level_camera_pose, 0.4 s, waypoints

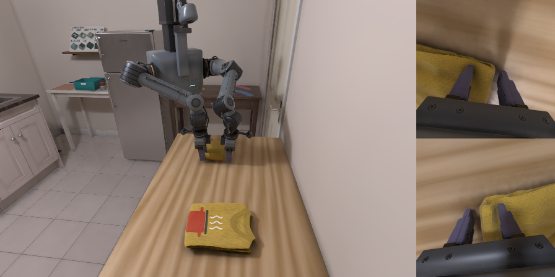R -33 596 936, 9 99 11, 13 -12 98, 45. L 93 596 918, -5 99 13, -13 12 -98, 45. Base. Camera 624, -1 47 88, 100 2 0
R492649484509599511513488598045 L523649480495599513487512402045 B500500500

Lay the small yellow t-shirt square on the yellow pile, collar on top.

R492651484509599511513488598045 L523651480495599513487512402045
